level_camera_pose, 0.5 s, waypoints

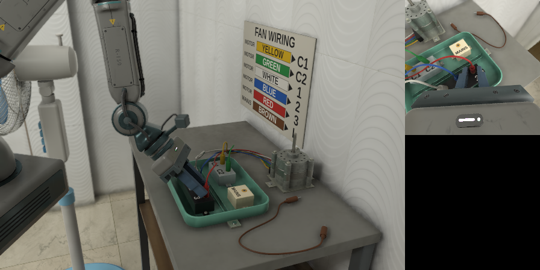R 0 436 694, 69 71 -13, -18 0 -98, 20. Base. Camera 491, 0 40 92, 100 0 0
R500609424569571487482500402020 B500500500

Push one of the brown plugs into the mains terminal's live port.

R501597423560580491465516408020
